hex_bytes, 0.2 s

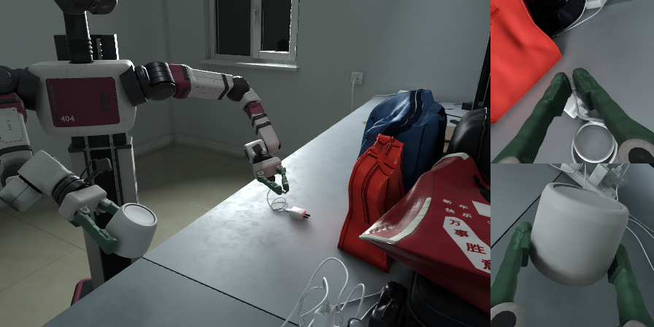R -227 386 611, 81 48 -34, -27 -20 -94, 86. L 108 459 980, 35 20 -91, -93 21 -31, 5. Camera 1291, 0 36 93, 100 -1 0

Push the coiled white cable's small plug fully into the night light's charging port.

84A6DA81B9947A38E23A68D49568658AE893941FF0
